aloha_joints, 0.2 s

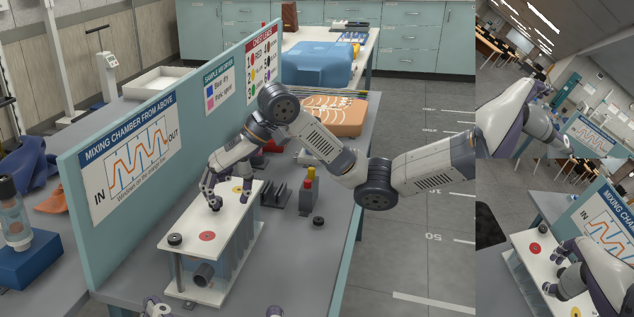R joints 45 27 -12 100 38 -98 5, 620 -255 184, 2 1 -100, 96 26 2, 42, tips 15 18 125, 23 75 125, 6 76 125, -10 41 64, -22 40 57. L joints 23 22 17 118 72 -56 48, 563 233 368, 35 -94 -3, -90 -32 -31, 96, tips 15 12 123, 21 -106 124, 4 -106 125, -13 -107 122, -28 -104 102. Torso joints 678. Base. Camera 501 525 674, 11 -89 -45, -99 -10 -4
[0.395, 0.383, 0.289, 2.065, 1.265, -0.969, 0.834, 1.00, 0.015, 0.012, 0.123, 0.021, -0.106, 0.124, 0.004, -0.106, 0.125, -0.013, -0.107, 0.122, -0.028, -0.104, 0.102, 0.787, 0.471, -0.215, 1.739, 0.660, -1.715, 0.089, 0.44, 0.015, 0.018, 0.125, 0.023, 0.075, 0.125, 0.006, 0.076, 0.125, -0.010, 0.041, 0.064, -0.022, 0.040, 0.057, 0.678, 0.000, 0.000, 0.000]

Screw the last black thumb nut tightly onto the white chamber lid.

[0.396, 0.383, 0.289, 2.065, 1.264, -0.969, 0.835, 1.00, 0.015, 0.012, 0.123, 0.021, -0.106, 0.124, 0.004, -0.106, 0.125, -0.013, -0.107, 0.122, -0.028, -0.104, 0.102, 0.670, 0.574, -0.101, 1.850, 0.800, -1.744, 0.003, 0.44, 0.015, 0.018, 0.125, 0.024, 0.076, 0.125, 0.007, 0.075, 0.125, -0.010, 0.041, 0.064, -0.022, 0.040, 0.059, 0.678, 0.000, 0.000, 0.000]
